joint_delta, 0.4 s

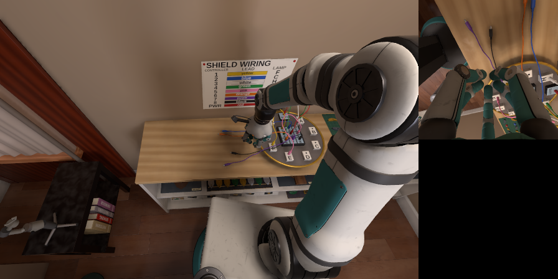R joints -11 14 128 -3 37 74, 460 74 188, 2 -3 -100, 50 -86 3, 19, tips 0 -19 145, 16 -5 144, 10 14 144, -10 14 144, -16 -5 144. Torso joints 732. Base. Camera 10 199 864, 53 9 -85, 16 -99 0

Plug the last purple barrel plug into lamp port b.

R485625503687406379507t500497502i504499502m502503502r498504502l495499502 B500500500
